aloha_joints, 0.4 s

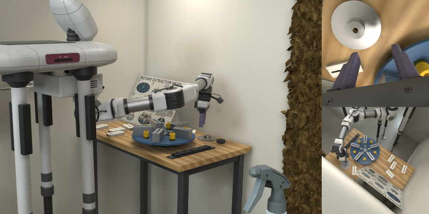R joints 50 99 -87 71 -79 96 -98, 834 -136 87, -3 5 -100, -86 -51 0, 52. Torso joints 591. Base. Camera -824 -1472 595, 70 69 -20, 70 -71 1
[0.870, 1.731, -1.520, 1.240, -1.373, 1.678, -1.714, 0.47, 0.591, 0.000, 0.000, 0.000]

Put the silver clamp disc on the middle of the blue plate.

[0.764, 1.690, -1.584, 1.083, -1.458, 1.614, -1.780, 0.47, 0.591, 0.000, 0.000, 0.000]
